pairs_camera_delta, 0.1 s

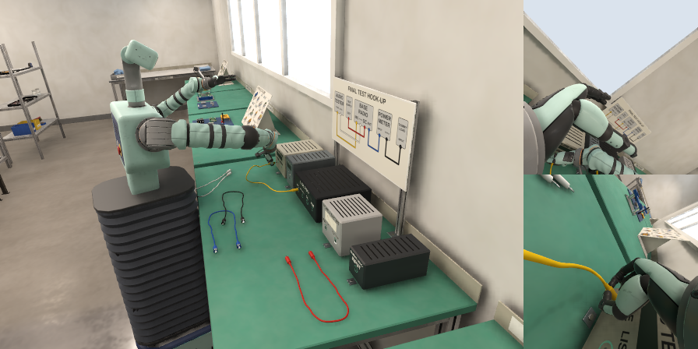R 48 -48 1697, 32 83 46, -30 -37 88, 2, tips 15 28 90, 15 48 91, 6 38 52. L -178 -464 1625, 43 18 -89, -90 21 -39, 81, tips 13 10 103, 18 -89 104, 3 -89 105. Base. Camera 1553, -7 -91 -42

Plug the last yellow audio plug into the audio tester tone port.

R: position x=+0 y=+0 z=+0 rotation rx=+0.0 ry=+0.1 rz=+0.0 grip=-2 thumb thumb_x=+1 thumb_y=+5 thumb_z=-2 index index_x=+1 index_y=-6 index_z=-3 middle middle_x=+0 middle_y=+0 middle_z=+0 | L: position x=+0 y=+0 z=+0 rotation rx=+0.1 ry=+0.0 rz=-0.1 | base forward=+0 left=+0 turn_left=+0.0
